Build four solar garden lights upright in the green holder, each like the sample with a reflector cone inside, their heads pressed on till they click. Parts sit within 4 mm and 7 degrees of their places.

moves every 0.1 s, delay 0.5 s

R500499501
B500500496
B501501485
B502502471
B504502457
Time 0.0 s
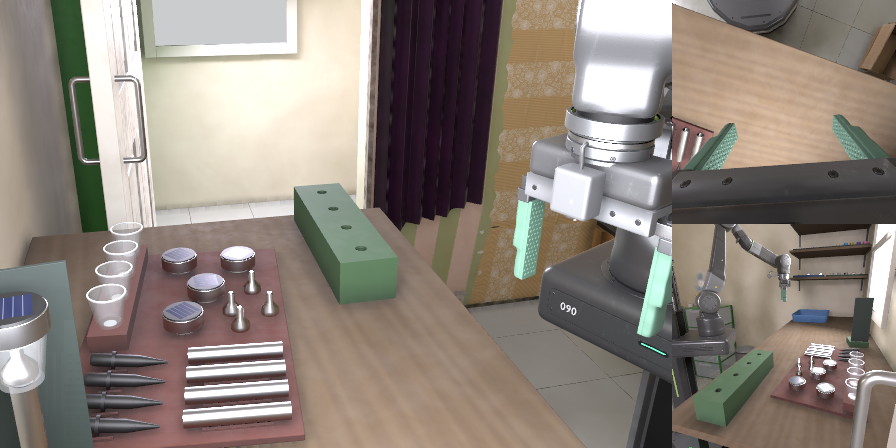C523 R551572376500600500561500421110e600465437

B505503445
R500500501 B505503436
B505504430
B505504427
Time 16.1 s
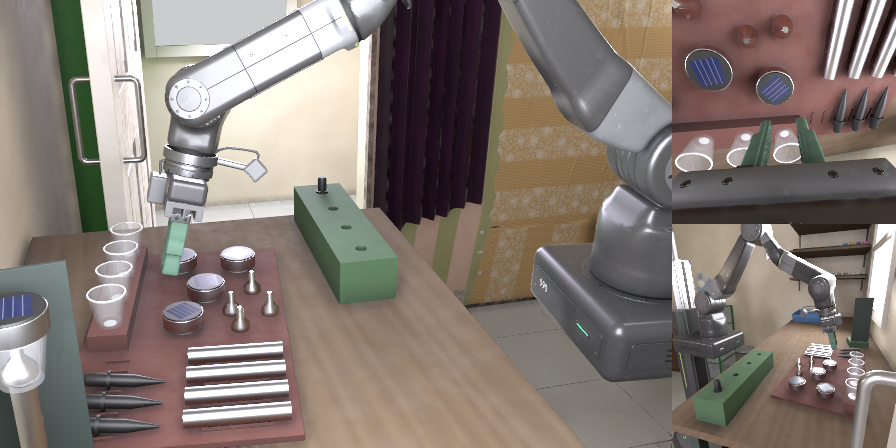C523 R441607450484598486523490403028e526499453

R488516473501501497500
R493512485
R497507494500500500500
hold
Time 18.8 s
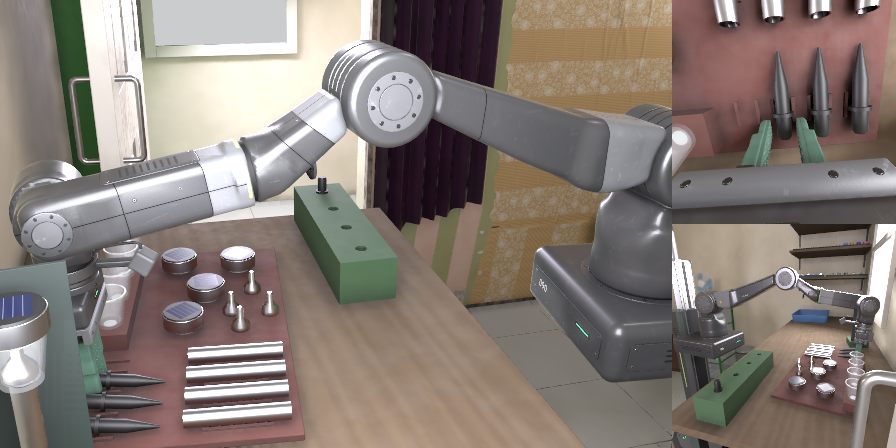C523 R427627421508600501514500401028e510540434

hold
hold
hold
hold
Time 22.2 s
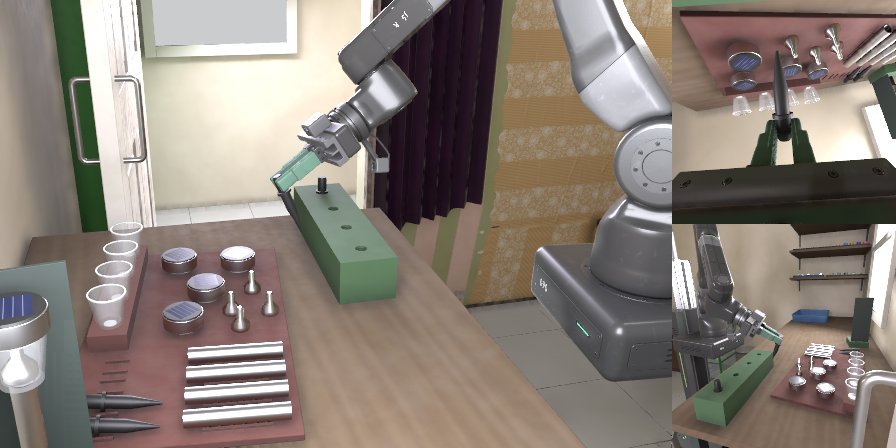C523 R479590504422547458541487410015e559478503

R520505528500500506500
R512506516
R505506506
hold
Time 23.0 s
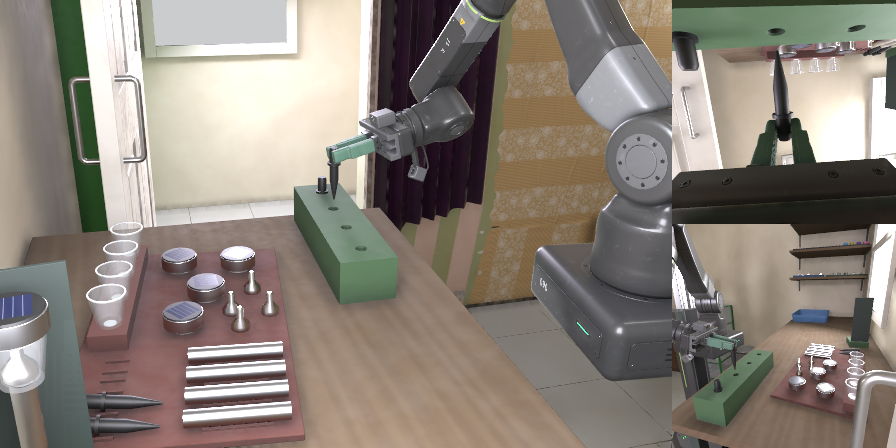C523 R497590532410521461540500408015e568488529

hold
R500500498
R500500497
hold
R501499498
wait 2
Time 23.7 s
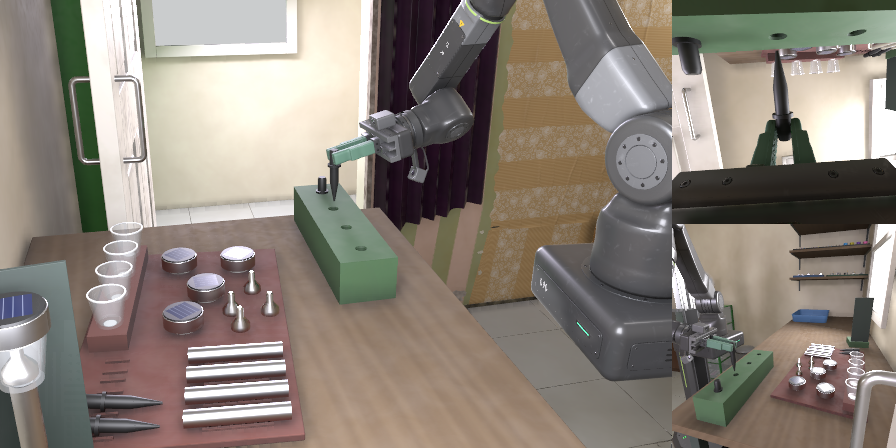C523 R497590532410521461540500408015e567488529

R501506499500500501500
R501514499
R500521500500501501500
R500525499
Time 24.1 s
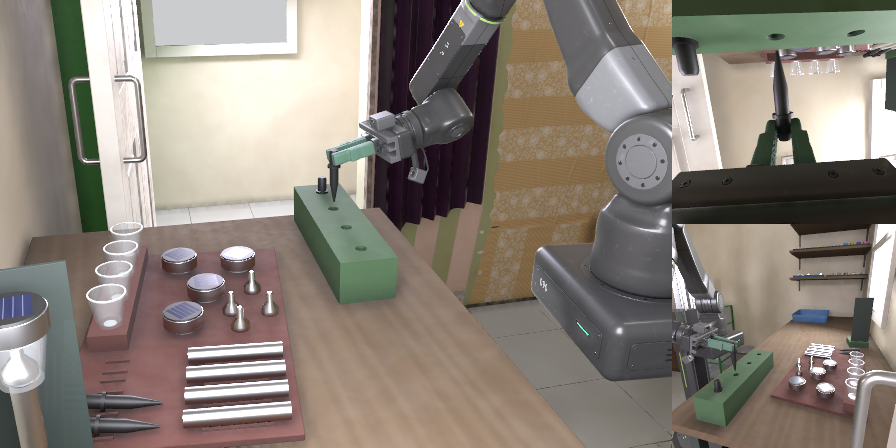C523 R497590531410521461540500408015e567488529

R501527499
R501526499
R501522500
R501517499
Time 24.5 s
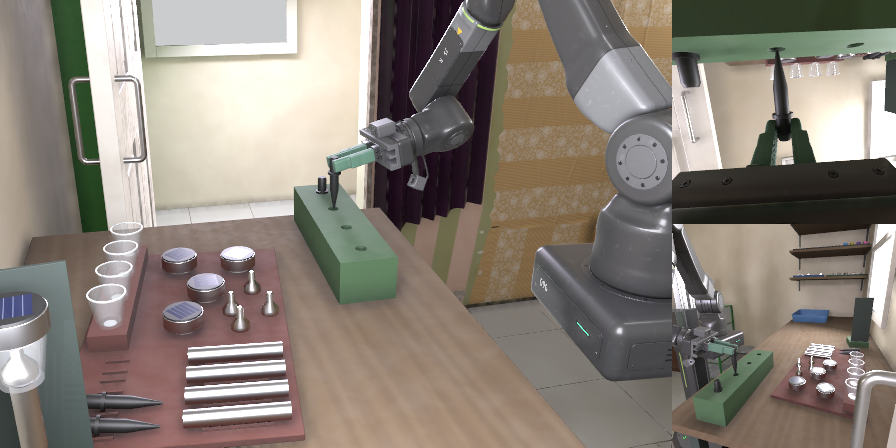C523 R497596531410520461540500408015e565493533

R501509499
hold
hold
hold
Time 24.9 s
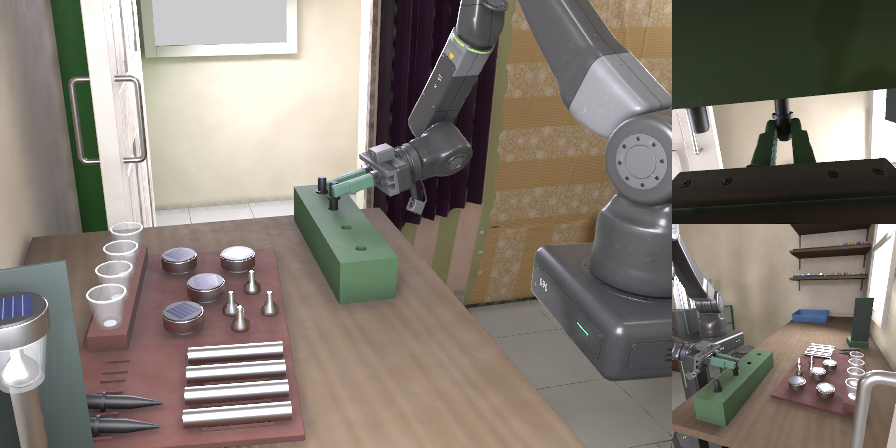C523 R497606531410520462539500408015e562500538

R501499499500499500513
hold
R500499499500500500500
hold
hold
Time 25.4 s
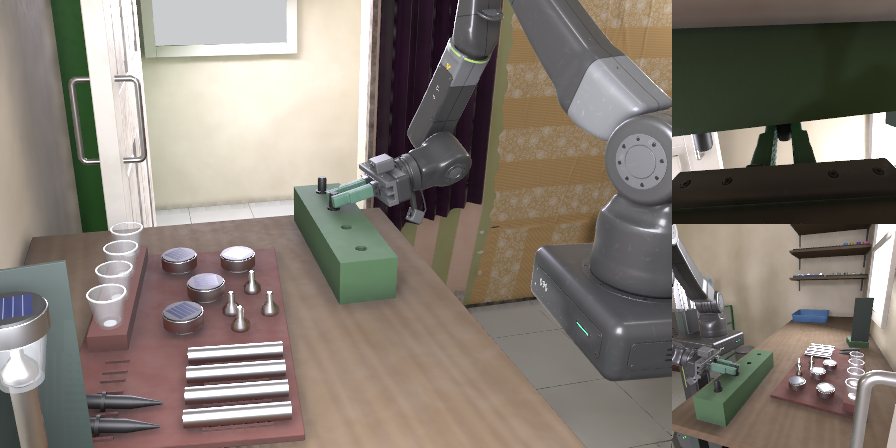C523 R497609531410520462539500408015e560504541

hold
hold
hold
R501497499
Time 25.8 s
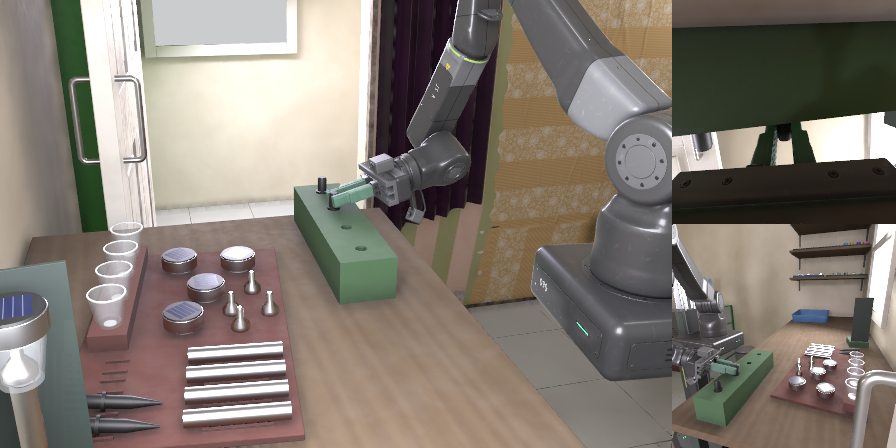C523 R497609531410520461540500408021e560504541

R501493499
R501485499
R499479497
R493480487500500499500
R486485474499499497500
R480490463498497493500
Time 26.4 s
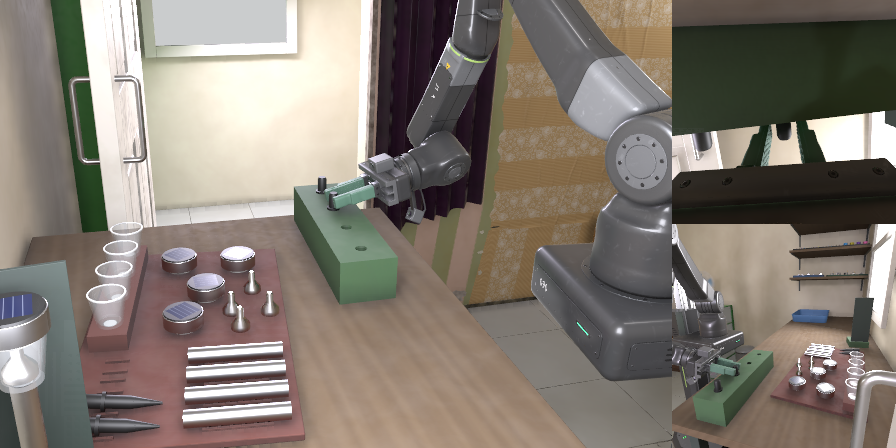C523 R497608531410520461540500408028e560503540

R477495457497495488500
R477499456497494485500
R478501457497494484500
R479502458497493483500
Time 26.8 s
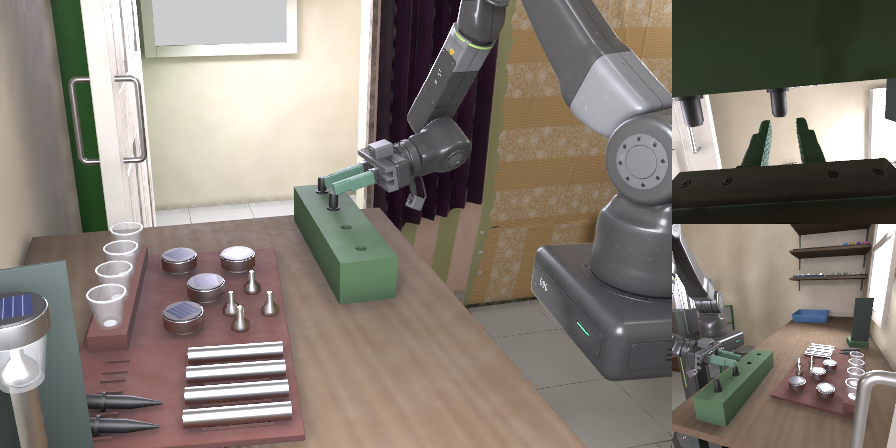C523 R495601528410521461540499408028e560495533

R479502457498493483500
R479503456500493483500
R479504455501493482500
R477504454502493482500
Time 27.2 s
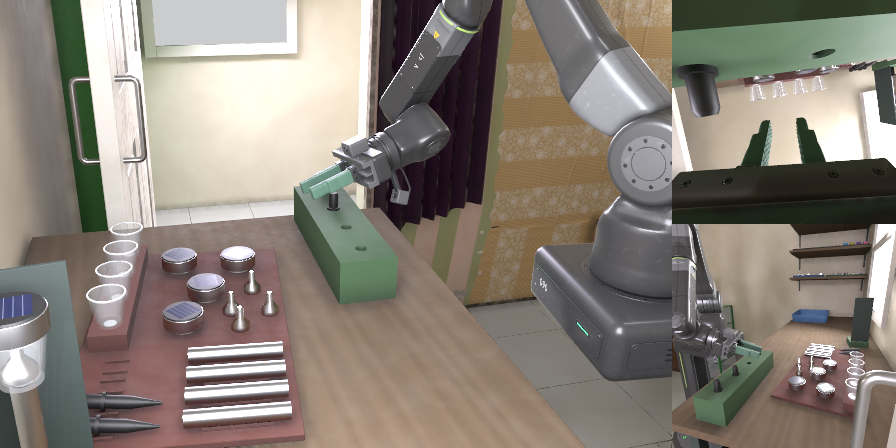C523 R485599510419535454545487412028e553488516

R476504453504494483500
R477505453506495484500
R477505454507497485500
R477506455508498485500
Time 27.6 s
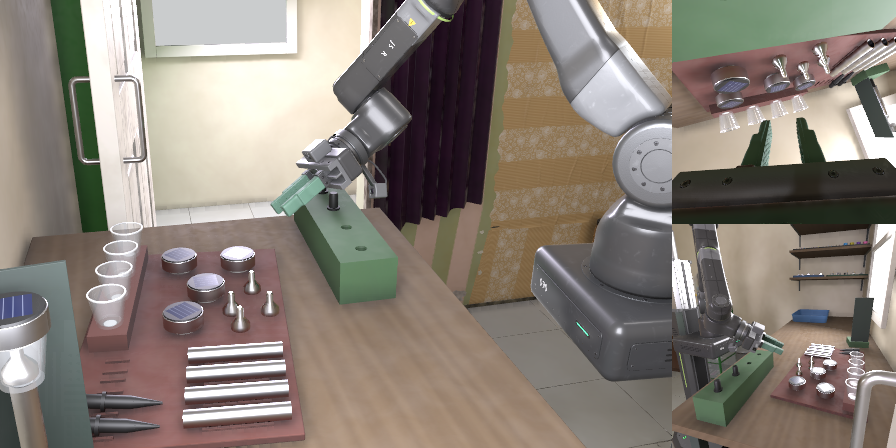C523 R475601492435553445549473417028e547485500

R477506456510499486500
R477506458511501487500
R478506459512502488500
R478507461513504489500
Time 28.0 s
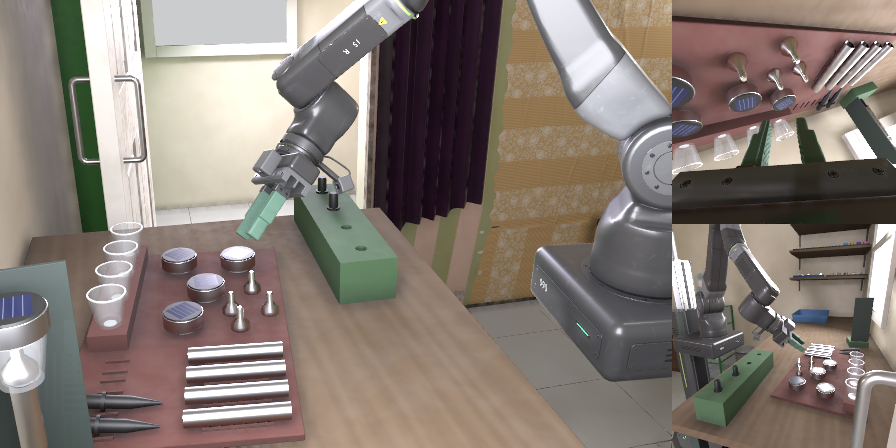C523 R464604472456570444548466419028e540485482

R478506461513505490500
R478506462514506490500
R479507464514507490500
R479507465514508490500
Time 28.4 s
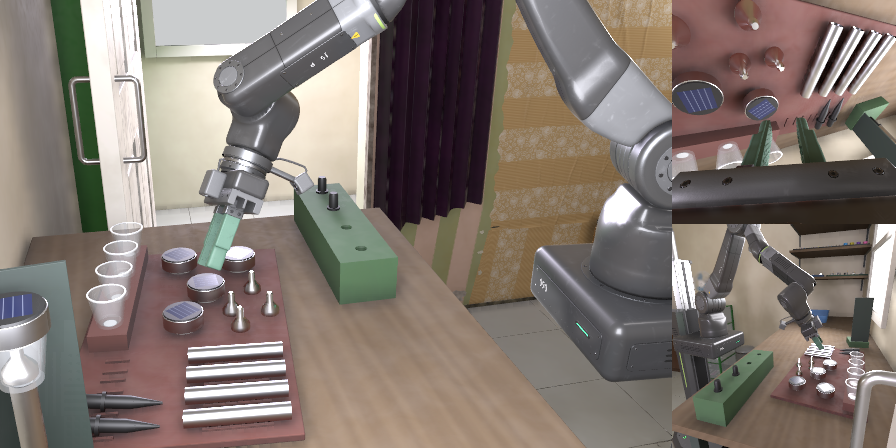C523 R454606453473585455542469415028e534490465

R479507465514509491500
R478508462512508492500
R478509461510507493500
R481509466507505496500
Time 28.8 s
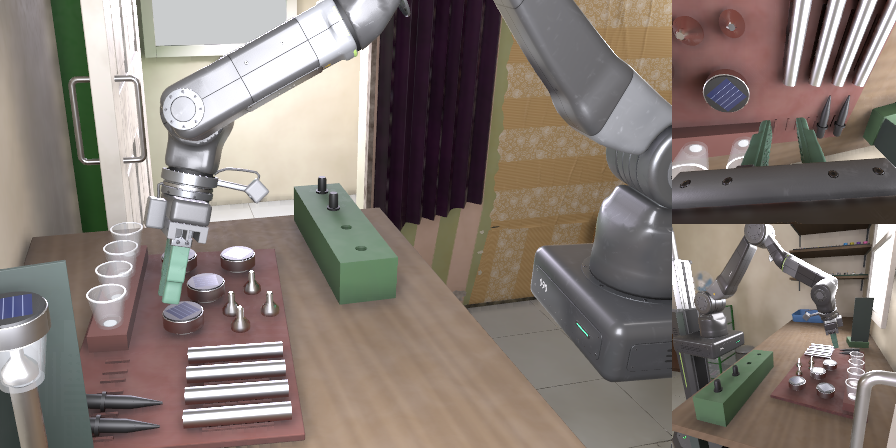C523 R444609436485596475531481407028e527500449

R485508473503503498500
R491506484
R496505493
hold
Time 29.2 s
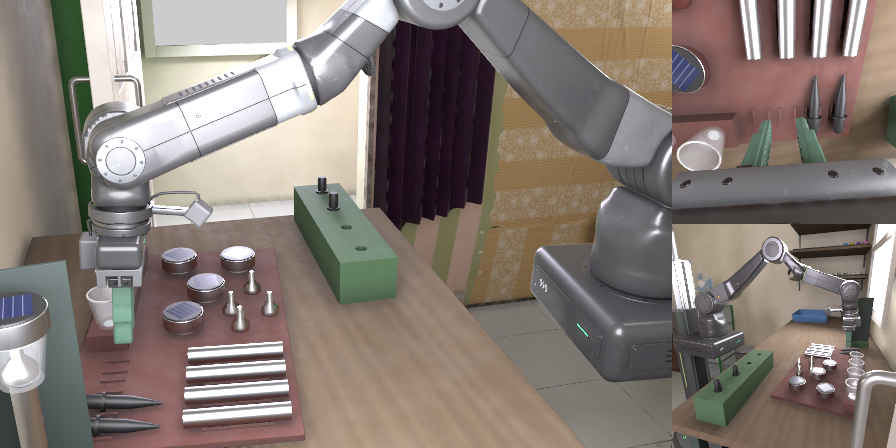C523 R434613420497600495518496402028e518519434

R500499500
hold
hold
hold
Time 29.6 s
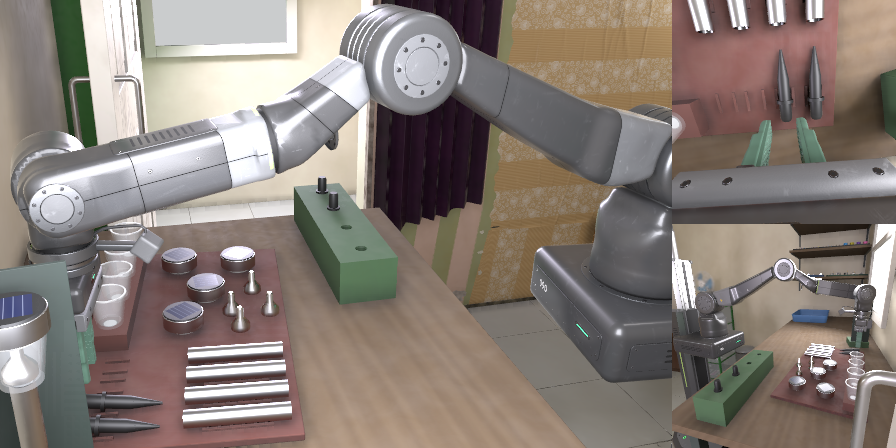C523 R428617410501600500514500401028e515532429

hold
R501499502
R501499503
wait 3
R501503500
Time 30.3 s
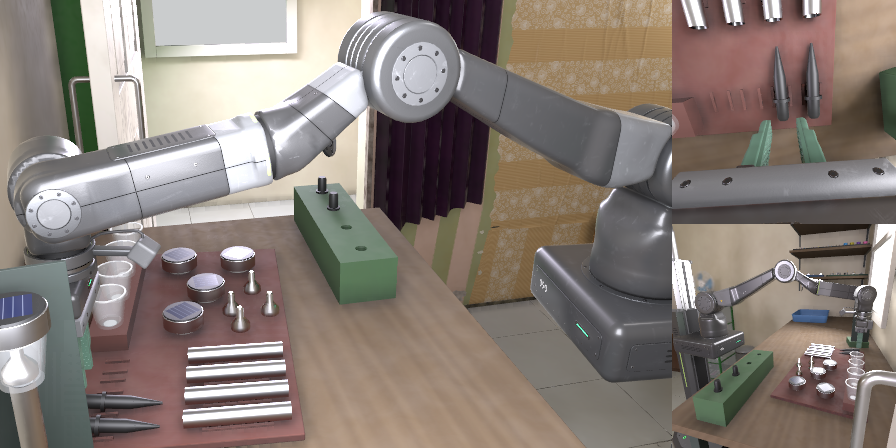C523 R427617410500600500514500401028e515532429

R501509500
R501516500
R501520501
R501519501
R501512500
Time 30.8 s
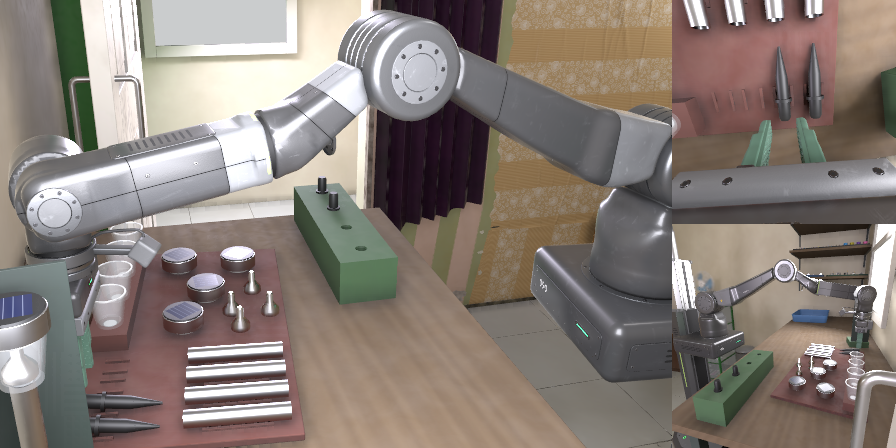C523 R427617411500600500514500401028e515532429

R501505500
hold
hold
R501499501500500500472
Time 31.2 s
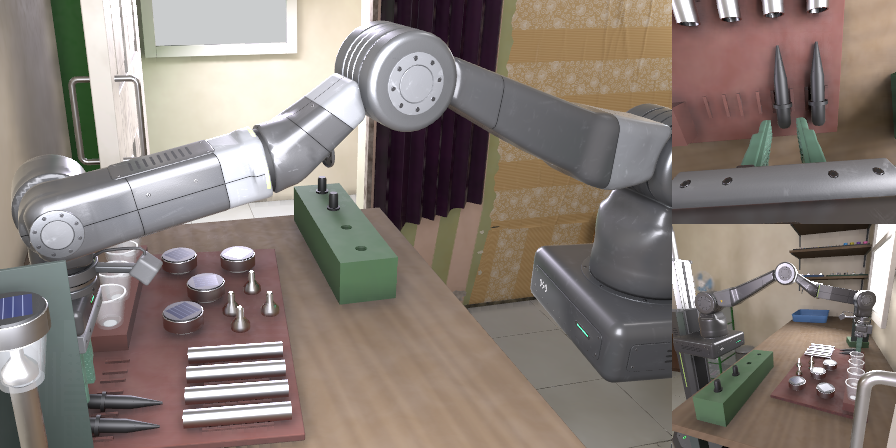C523 R427624411500600500514500401028e513536429

hold
hold
hold
hold
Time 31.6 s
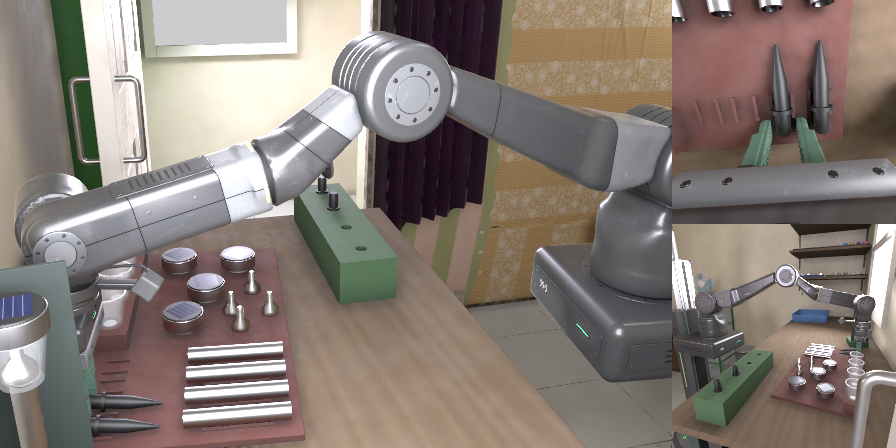C523 R427627410500600500514500401028e513537428

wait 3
R501497501
R501493501
R501485501
R503478504
R510475513499499501500
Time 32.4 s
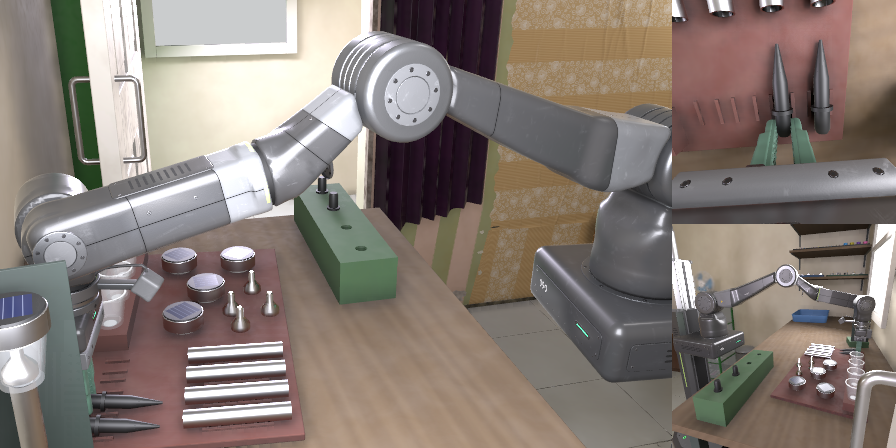C523 R427627410500600500514500401015e513537428

R518476524497497503500
R524477531494494506500
R526479535491492508500
R526482535489491509500
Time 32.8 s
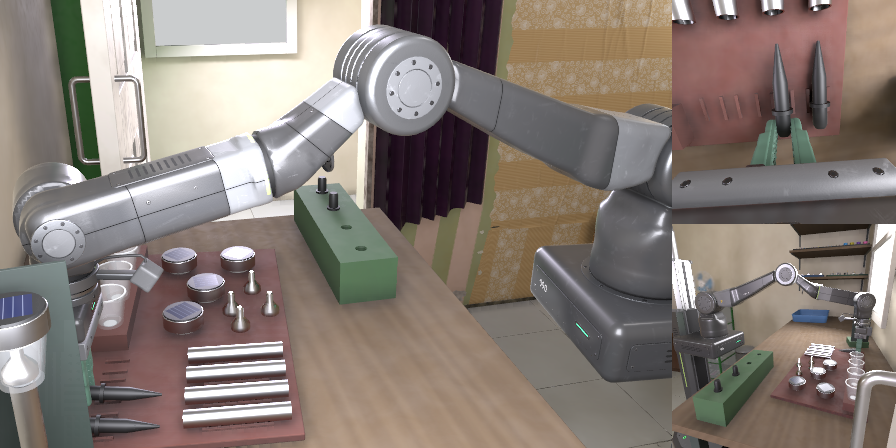C523 R428621411500600500514500401015e514533429

R525484533489491509500
R525485532489491510500
R525485532488492511500
R525485533488493511500
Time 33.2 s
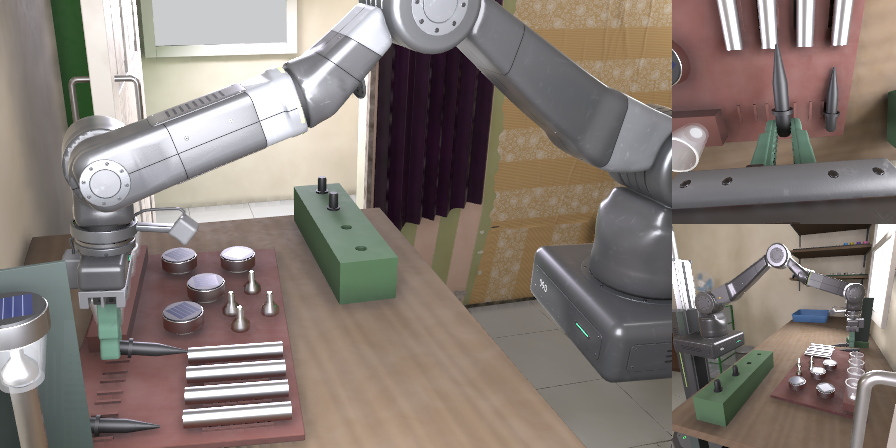C523 R437612423492599491523493403015e523509439

R525486533488493511500
R524487531489493511500
R523488530490494511500
R524488530490494511500
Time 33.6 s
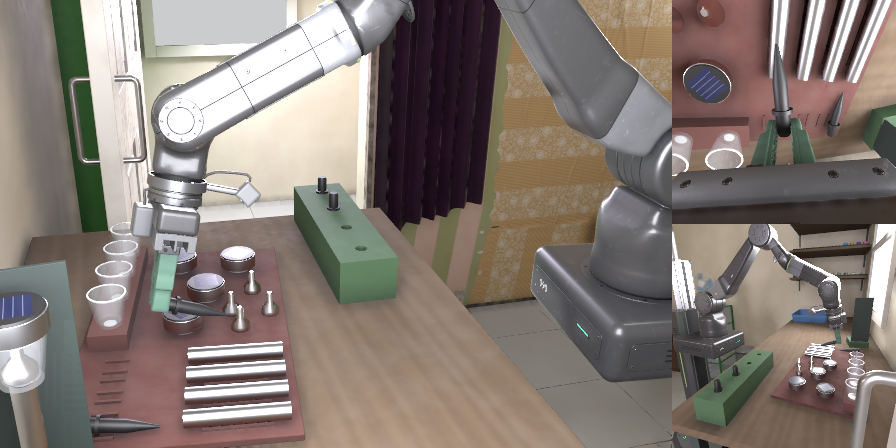C523 R448606437479594472537481409015e533492452

R524488531490495511500
R524488532490496513500
R525488533490496514500
R526487534490496515500
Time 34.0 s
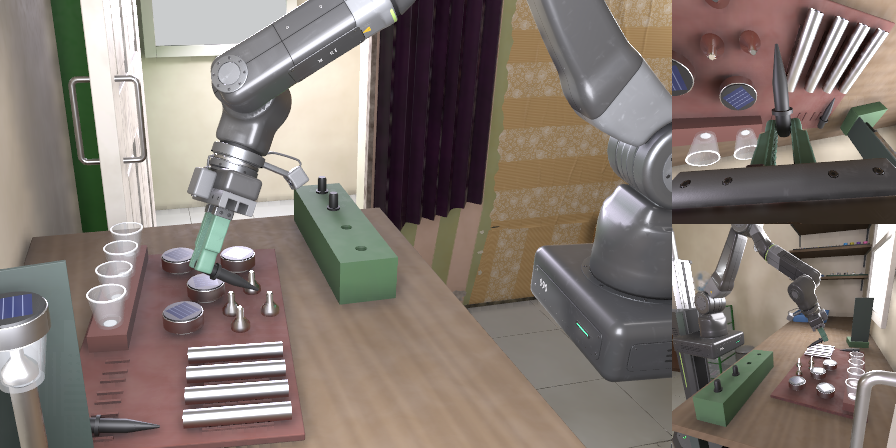C523 R458600450467583455549475417015e541483466

R526488535491497516500
R526488535492497516500
R526488535492498516500
R527489535492498517500
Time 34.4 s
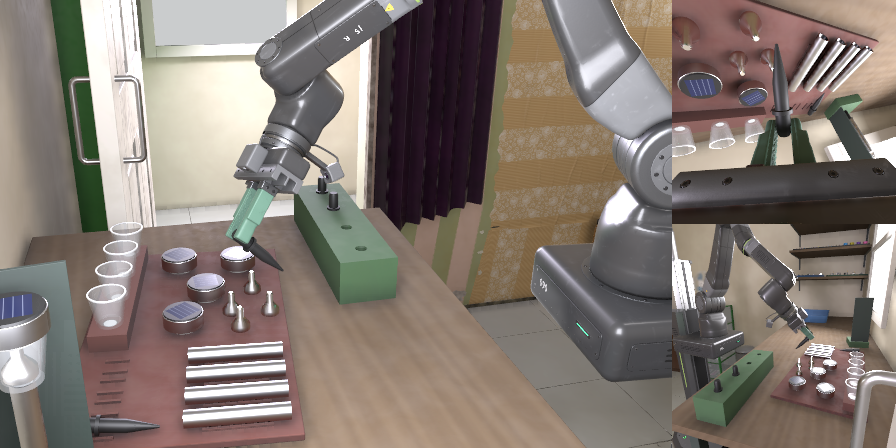C523 R468595464456568442559473424015e547479480

R527490535493498518500
R527491535494498518500
R527492535494498517500
R528494537495499516500
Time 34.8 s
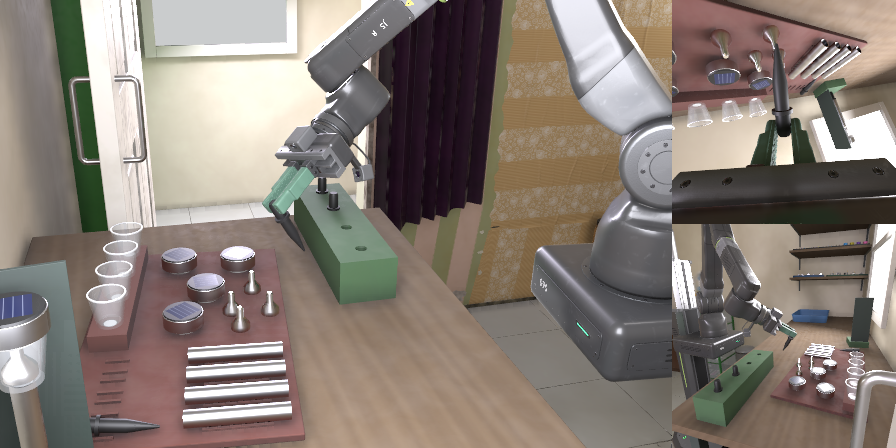C523 R479590480444548433567479429015e552479495

R529497537496499514500
R526501532498499509500
R519505524499499505500
R511507513
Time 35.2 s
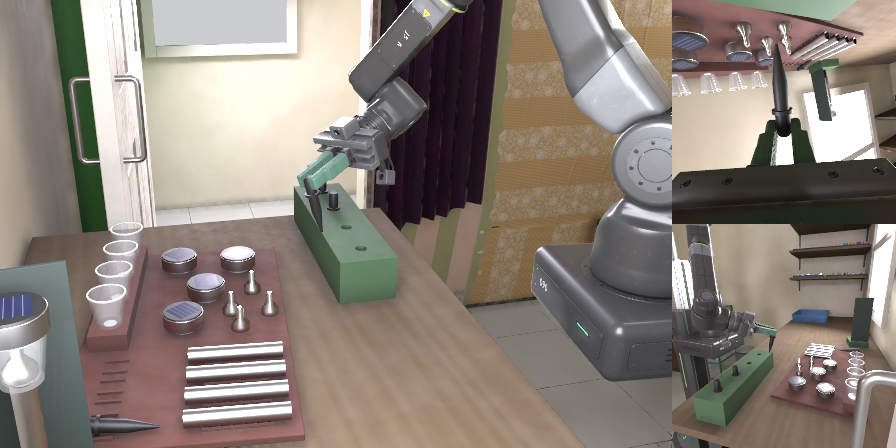C523 R491586495436526428573491432015e556484512

R504506505
hold
R501500499
hold
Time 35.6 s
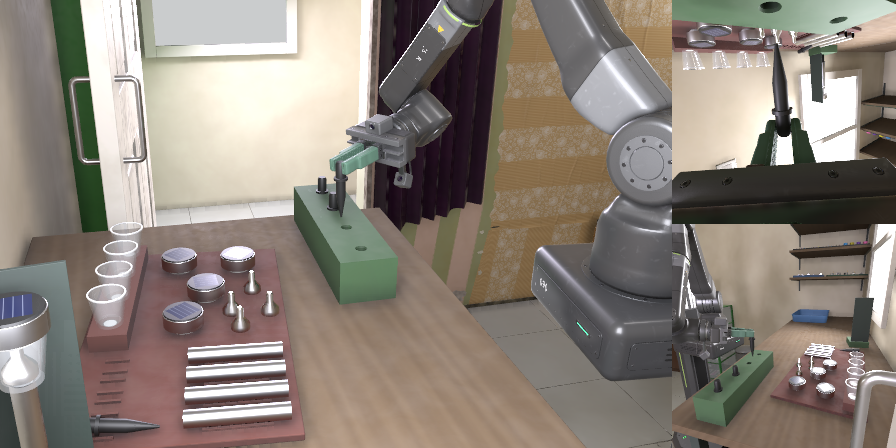C523 R502587509434513426575500433015e560490526

hold
hold
hold
R500500498
R500500497
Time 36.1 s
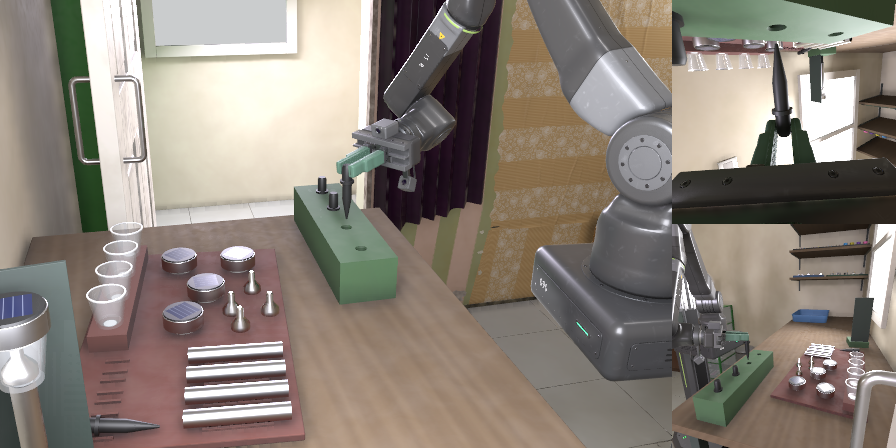C523 R503588511434513426575500433015e560492528

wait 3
R501506499499500501500
R502514499
R501521499499500501500
R501525499
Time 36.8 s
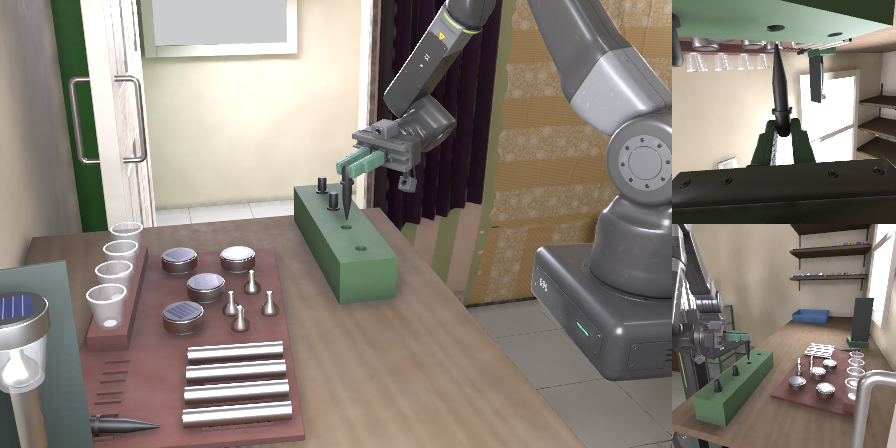C523 R503589510434513426575500433015e559492527

R501527499
R501526499
R500522499
R501517499
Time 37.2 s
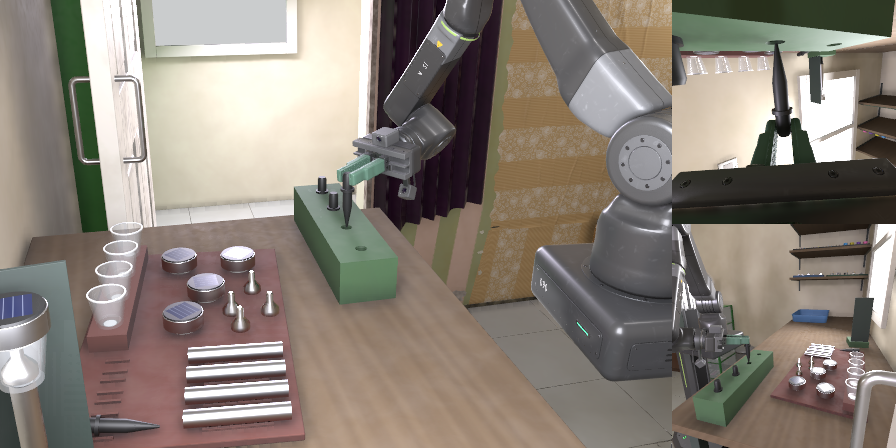C523 R503594510434511426575500434015e557497531

R501509499
R501503499
hold
hold
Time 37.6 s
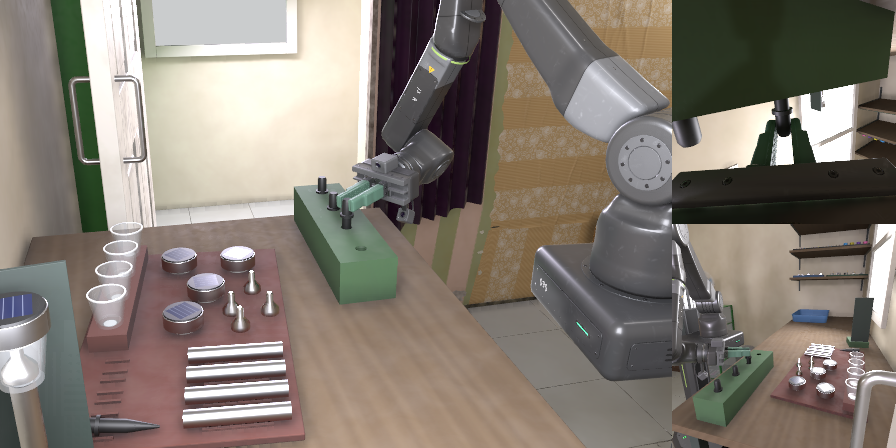C523 R503605510434511426575500433015e552506537

R501499499500500500513
hold
hold
hold
hold
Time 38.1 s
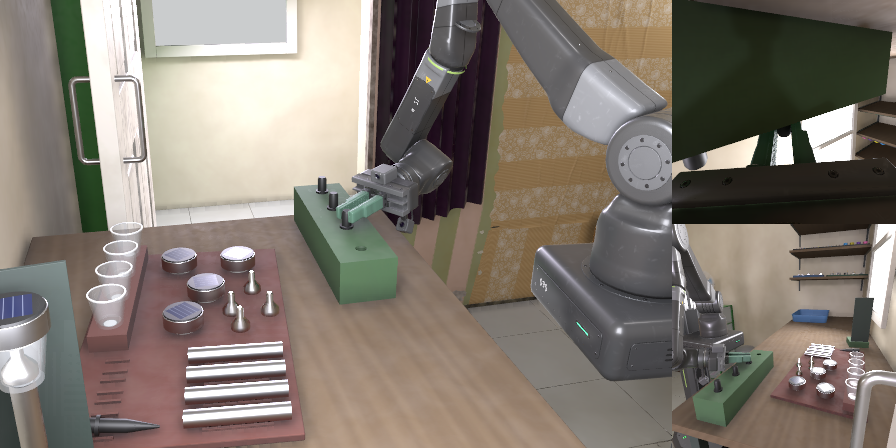C523 R503608510434511426575500433015e551508538

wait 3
R501497500
R500492499
R500482498
R498474496
R492473486501500498500
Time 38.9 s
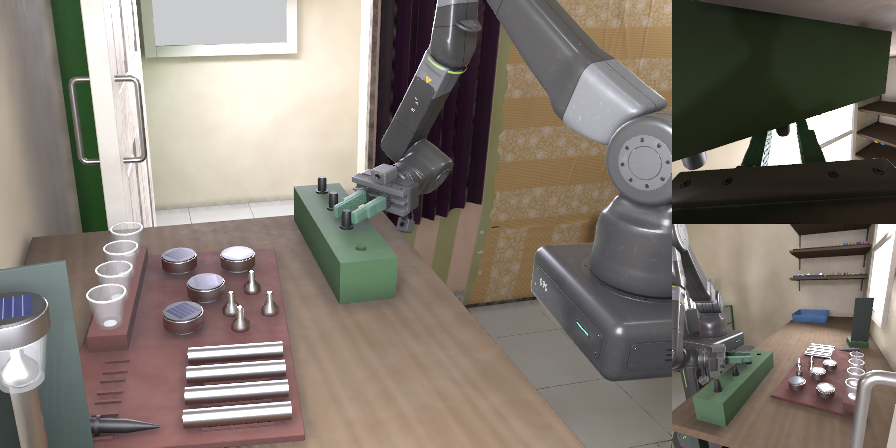C523 R503608510434511426575500433028e551508538

R483477473501500494500
R476484463502500489500
R473491459503499485500
R473497457503499483500
